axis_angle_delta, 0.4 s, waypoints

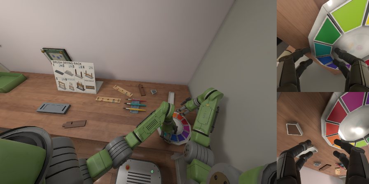R 526 -277 91, 22 28 -93, -80 61 0, 60, tips 18 -38 146, 18 38 146, -18 37 146, -18 -38 146. L 335 -182 41, -22 -28 -93, 80 -60 0, 64, tips 18 38 147, 18 -42 146, -18 -37 146, -18 37 146. Base. Camera 111 8 716, 66 8 -75, 12 -99 0

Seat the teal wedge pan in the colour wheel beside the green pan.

right position: -1.5 0.6 2.7; gripper: 6.1; thumb: 0.0 0.0 0.0; index: 0.0 0.0 0.0; ring: 0.0 0.0 0.0
left position: 0.0 0.0 0.8; rotation: -0.84 -0.36 0.42 0.3; gripper: 6.0; thumb: 0.0 0.0 -0.1; index: 0.0 0.4 0.0; middle: 0.0 -0.1 0.0; ring: 0.0 0.1 0.0
base: 0.1 0.0 0.0
